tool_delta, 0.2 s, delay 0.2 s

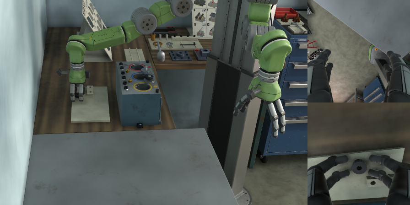R -279 1009 1712, 0 100 0, -4 0 100, 42, tips 18 -29 130, 18 30 131, -18 29 131, -18 -29 131. L 369 726 1147, 0 100 0, -68 0 74, 126, tips 18 74 147, 18 -74 147, -18 -74 147, -18 74 147. Base. Camera 1017, 3 51 86, 100 -6 0

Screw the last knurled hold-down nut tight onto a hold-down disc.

R500500500500500500490t500505500i500495500m500495500r500505500 L500500500500500500500 B500500500
